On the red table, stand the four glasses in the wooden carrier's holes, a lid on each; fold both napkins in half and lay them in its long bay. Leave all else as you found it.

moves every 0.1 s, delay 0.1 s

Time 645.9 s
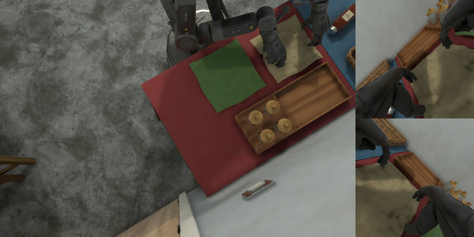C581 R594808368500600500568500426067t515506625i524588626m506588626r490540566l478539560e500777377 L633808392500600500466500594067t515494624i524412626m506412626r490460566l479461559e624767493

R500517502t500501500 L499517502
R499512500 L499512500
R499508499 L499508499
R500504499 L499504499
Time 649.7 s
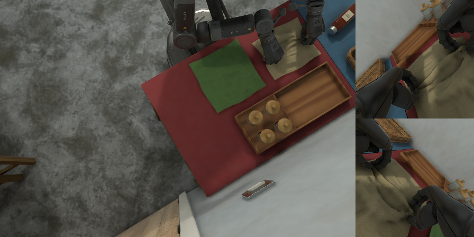C581 R594813369500600500568500427019t515525625i524566625m506551626r490540566l478539560e499778379 L632814392500600500467500594000t518453617i523437623m506444621r490460562l479461556e622768494

Rt501512497i499497499m500498498 L500499499t500491497i499508498m499510497r500500497l500499498
Rt502524494i498491498m499494496r500501498l501501498 Lt500489496i499509498m499511496r500500497l500500498
R500501499t503533489i498487496m499490493r500500497 Lt501488495i499509498m500511496r500499497l500500498
Rt503527488i499489496m499490493r500500497l501500497 Lt500487494i499511497m500508497l500499498
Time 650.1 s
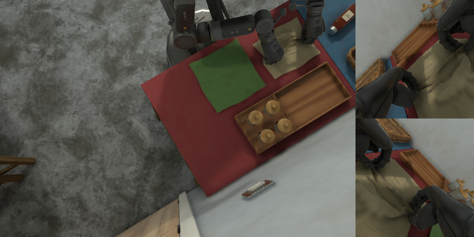C581 R594814369500600500568500427003t516536623i523560624m506548624r490541565l479539559e499778379 L632814392500600500467500594000t517451618i522439624m505452620r491460559l479460553e622768494

Rt503525489i499491497m500488493r500500497l500500497 Lt501488494i499512496m500506498
Rr500500497 Lt501487494i499513496r499499499
Rt502524489m500487493r500500497l500500498 L500500500t501486494m499505498l500499499
Rt502525488i499490496m499485492r500500497l500501498 Li498514495m499504499r499498499
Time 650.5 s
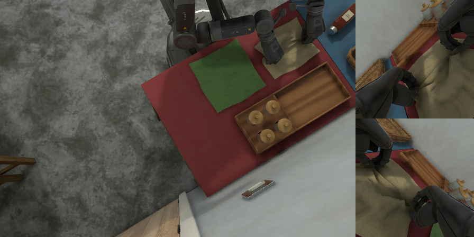C581 R594814369500600500568500427000t517538623i523558623m505549624r490540561l479540555e499778379 L632814392500600500467500594000t518450619i524439625m506458619r490459557l479459552e623768494

Ri499490497l500501498 Lt501486493
Rt501525489r500501497l500501498 Li498515495m500504499
Rt501526488l500501498 Lt501489494
Rt501527488i498490496m498484492l500501498
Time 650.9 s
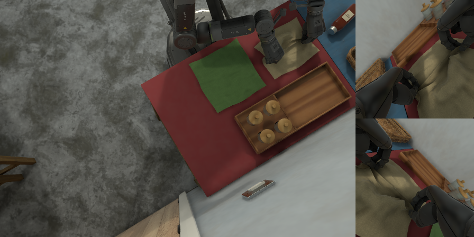C581 R594814369500600500568500427000t518538623i523557624m506548625r490541557l478541553e499778379 L632814392500600500467500594000t517446617i524442624m505459619r490457556l478458551e623768494

Rr499501499 Lt502490495i497510496m500503499
Lt502491496m500502499
Rt501522491i499492497m499487493r500502499 Lt502496498i498508497m500500501
R500500500t500519493i499494498m499489494 L499499499t501498500i499507498m500499501
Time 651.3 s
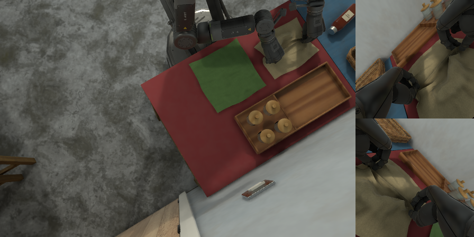C581 R594813369500600500568500427000t517538623i523556624m506548625r490542556l478542551e499778379 L632814392500600500467500594000t516445617i523444624m505461619r490457556l478458551e622768494

R500499500t500516494i499495499m499490495 L499498499t501501501i499506498m500498502
R500497500t499514495i499496499m500491495 L499496499t500502502i498505499m501497502
R500493500m499492496 L500493499t500503502
R500490500t498513496 L500489499
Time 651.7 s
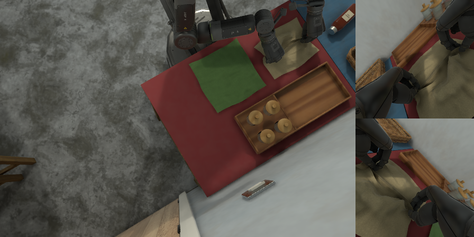C581 R594812369500600500568500427000t518537624i523557624m508548626r490543556l478542551e500778379 L632812392500600500467500594000t517446619i524442625m505459620r490457556l478458551e623768494

R500487500i500497499 L500486499m500498502
R500485500t498512496m497493496e503498494 L500484499
R500484499e503498494 L500485499t499503501i499506498
R499487499 L500487500
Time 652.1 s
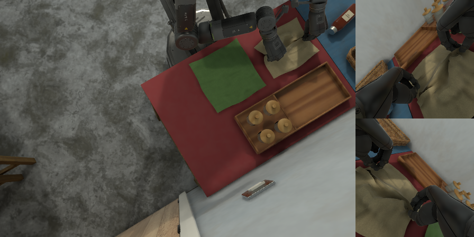C581 R594806369500600500568500427000t518537624i523557624m506548626r490543556l478542551e501777377 L632807392500600500467500594000t517446619i524443625m505460621r490457556l478458551e624767493

R499491499 L499491500i499505498
R500495500t499511496 L499495500t499503502
R500497500 Lt499508503i499502499m501493503r500499499l500499499
Lt498510504i499500500m501491504r500500501l500500501
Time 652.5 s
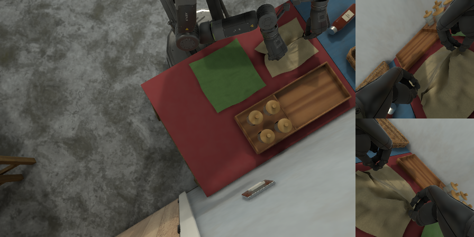C581 R594804369500600500568500427000t518537624i523557624m505548626r490543556l478542551e502777377 L632804392500600500467500594000t517447619i524443625m505460621r490457556l478458551e625766493

L500499499t498511504r500501502l501501502
Li500501500m500492504r500501503l501502503
Rt499512496
R500506498t500520492i498493497m500489493r499500501l500500501 L497500503t497511503i500501500m500492504r500500502
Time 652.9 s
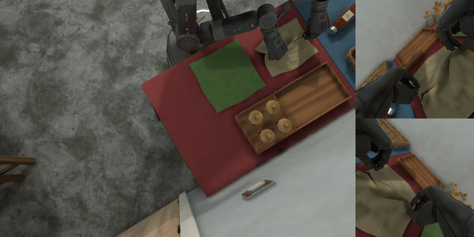C581 R594804369500600500568500427000t518538624i523557624m505548626r490543556l478542551e502777377 L632804392500600500467500594000t517451621i525442626m505456622r490458559l478460553e625766493

R501514496t501529486i498488495m499484490 L494500507501499500500t497511502m500490503r500500503l501501502
R501519495 L493500510t497511502m500489503r500500504l500501506
R501518495501501500500l500500499 L494500510501498500500t498510502m500490502r500500504l500501505
R500513496t501524489i498492496m499489492r500499501l501499500 L496500507t499505501r500500502
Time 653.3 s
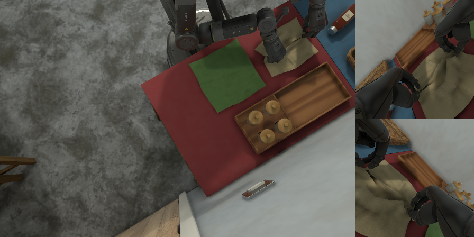C581 R595811368499600500568501427000t518538624i524556624m506548626r489543557l478542552e501777377 L630804396500600501465499594005t515463623i524442626m505444625r490458563l478461558e624766496

Rt499509496i499500499m500502497r501498503l501498503 Lt500502501m501498500r500500502
Rt497494500i500507501m500514499r500498507l501498506 Lt500500501
Rt497489501i500508501m500516500r500499505l500499504 Lr500501501
Rt497487502i500508502m500514501 L499499499t501499501r500501501
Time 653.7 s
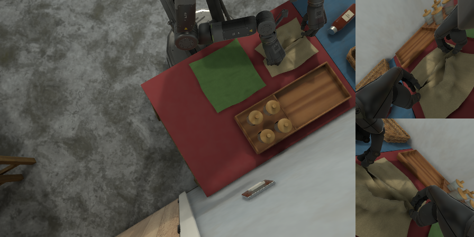C581 R595812367500600501568501426012t516534623i523562625m506560625r490541563l478539556e501777377 L629804397500600501464499593008t514465624i524442626m506442625r490459565l478461559e623766497

Rt499493501i500504501m500506501r500500502l500500502 L499499499
Rt500498500i500501500m500501500r500500502 Lt500499500
Rm500499500r500500502
Rr500500502l501500501
Rl501500501
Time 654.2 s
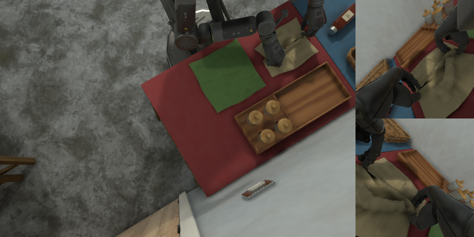C581 R595812367500600501568501426022t515528624i523566625m506566625r490541566l479539559e500777377 L629804397500600501465499593006t515464624i524442626m506442625r490459565l478461559e623766497

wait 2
R498492502 L496500505
R495482506 L491502512
R496482507e501498492 L491502512
R498491504e502495483 L495500506
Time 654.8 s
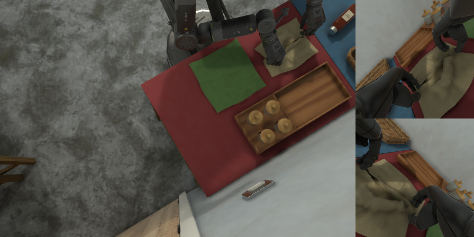C581 R594808369500600501568501426022t515528624i523566625m506566625r490541566l479539559e501777377 L627805400500600501465499594006t515464624i524442626m506442625r490459565l478461559e622766500

Re502493478
R494500507t500504500i500495500m500495500e497495488 L497502504
R486501522e490501503 L492506512
R483505528t500504500i500495500m500495500 L490510516
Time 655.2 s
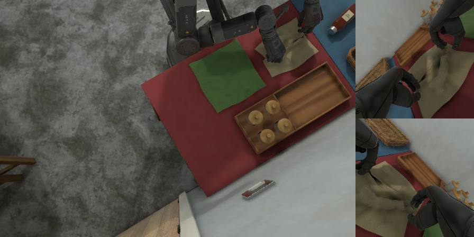C581 R592807372500600501568501426018t515530624i523563625m506563625r490541566l479539559e499776372 L626806402500600501464499593006t515464624i524442626m506442625r490459565l478461559e621765503

R487511522t500504500i500495500m500495500 L491513513
R492515511 L495516507
R497516503t500500499i500499500m500499500 L498517502
R496512505t500507498i500496499m500496498r500500499l500500499 L497512503
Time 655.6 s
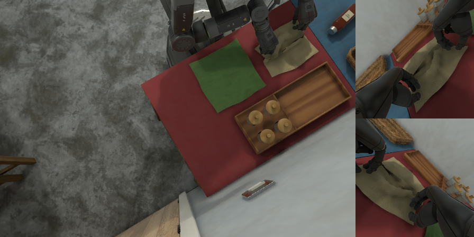C581 R587811380500600501568501426008t515534624i523558625m506557625r490541566l479539559e495777376 L623812407500600501465499593006t515464624i524442626m506442625r490459565l478461559e618765507

R492506513t500501500i501500500m501500500r500499500l500500501 L494506509
R488501520t500503499i500497499m500498499l501500500 L491502514
R486501523t501510497i498492498m499494498r500500497l500500498 L489502517i499502499
R485501524t502516494i497488496m499491496r500500497l501500497e491502509 L489502518i499504499
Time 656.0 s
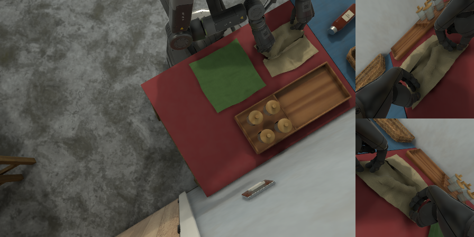C581 R584813385500600501568500426003t515538623i524558625m506555624r490540566l479539559e492778380 L620813410500600500464500593008t515464624i525439627m506442625r490459565l478461559e616764512

R486501522t501512496i498492497r500500497 L490502517i499505498
R487500521t499493503i501502501m500503502r500500502l500500502 L490502516i499505498e498491515
R487500521t499492503i502506501m500507502r500500502l500500502 L490502515i499505499
R487500521m500506502r500500502 L491501515i500502500m500501500
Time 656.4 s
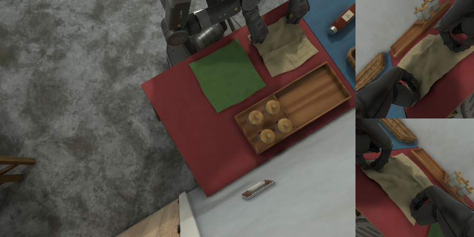C581 R578814395500600501568500426000t515541623i523554625m506553624r490540564l479539558e488778384 L616814417500600500464500593006t515463624i523444625m506441626r490459565l478461559e614761518

R487501521i501503500r500500501l500500501 L491501515i500499501
R491499516 L493499512m500502500
R495496508t500498500i499499500m500502500 L496496506t500501500i500498500
R501488496t500493500i499505500m500507500 L502487497t500506500i500493500m500496499
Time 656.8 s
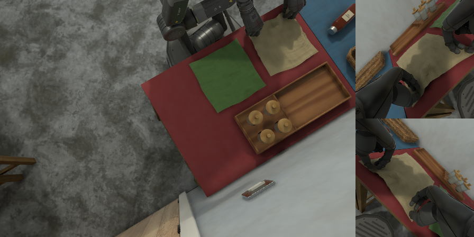C581 R573813402500600501568501426007t515536624i525560626m506557625r490540566l479539559e485779388 L613813423500600501465499594006t515463624i523443626m506442626r490459565l478461559e613758523

R507478487t500488500i499510500m500512500e511501492 L507477489t500512500i500488500m500489500
R513478477t500489500i500509499m500511500 L512478480t500512500i500488500m500488500
R517487467i500505500 L517487472
R518495462i500502500 L520495468
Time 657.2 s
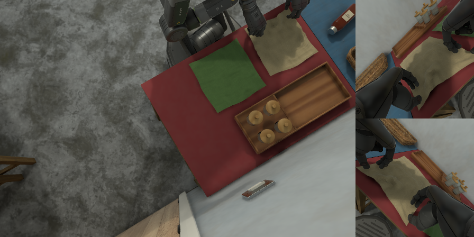C581 R577806396500600501568501426029t515525624i524569625m506569625r490540566l479539559e490779384 L616806417500600501464499593029t515475624i523431625m506431625r490459565l478461559e618761516

R519498461 L520497467
R518498464e513495480 L518498470
R515498470 L515498475
R510499478 L510499482
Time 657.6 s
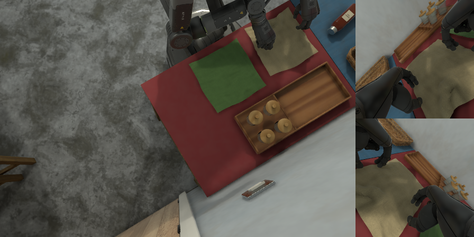C581 R585805381499600501568501426032t515523624i524570625m506571625r490540566l479539559e495777376 L625805405499600501465499594032t515477624i523430625m506430625r490459565l478461559e622765504

R505500489 L505499490
hold
R500499500 L500499499
hold
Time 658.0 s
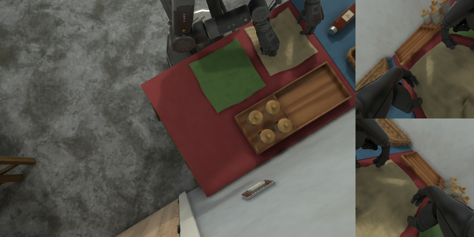C581 R587805377499600501568501426032t515523624i524570625m506571625r490540566l479539559e496777375 L627805401499600501465499594032t515477624i523430625m506430625r490459565l478461559e623765501

hold
hold
hold
R496506501500502500500t500496500i500504500m500503500 L501506498499501500500t500503500i500497500m500497500
R493512503499504500500t500495500i500505500m500505500 L501512497499503499500t500505500i500495500m500495500
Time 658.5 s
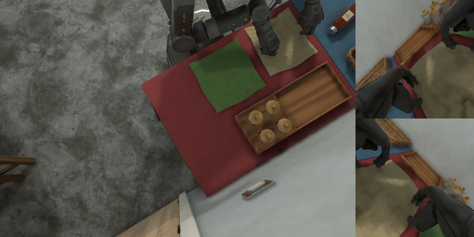C581 R587806377500600501567501426034t514523624i524571625m506572625r490540566l479539559e496777375 L627806401500600500465499594034t514478624i523429625m506429625r490459565l478461559e622765501

R494515502499506499500 L500515498499503499500
R498514500499505499500 L499514499499503500500
R500512500 L499513499
R501509499500501500500 L500510499
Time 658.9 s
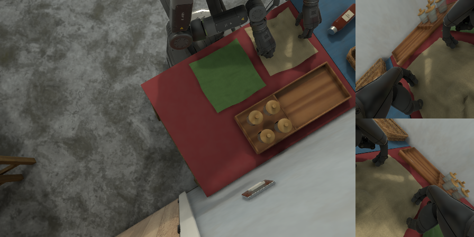C581 R585812378500600499562499422042t514519624i524575625m506576625r490540566l479539559e494778378 L627812400500600499469501595042t514482624i523425625m506425625r490459565l478461559e622765502

R500506499 L500506499
R500504499t501503500i500497500m500498500 L500503499t501496500i500502500m500503500
R501502498t501505500i500495500m500495500 L500501498t501494500i500505500m500505500
R502501496 L501501496m500505500
